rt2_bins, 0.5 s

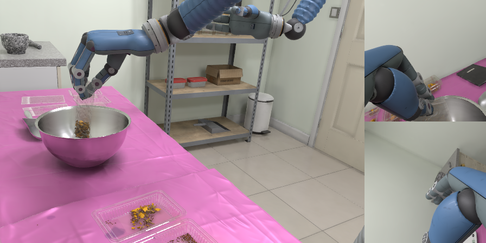R 751 -324 437, 60 79 10, 80 -60 -7, 154, tips 26 -17 196, 37 167 199, 7 168 200, -22 168 194. L 1009 143 223, 44 13 -89, -68 -61 -42, 0, tips 26 -61 200, 38 -83 200, 7 -79 199, -22 -81 194. Camera 527 892 466, 24 -90 -36, -96 -28 8

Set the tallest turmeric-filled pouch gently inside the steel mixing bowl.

0 128 128 128 128 128 128 0 128 128 128 128 128 128 128 128 128 128 128 128 127 128 86 128 128 128 255 128 128 128 128 128 128 128 128 128 128 128 128
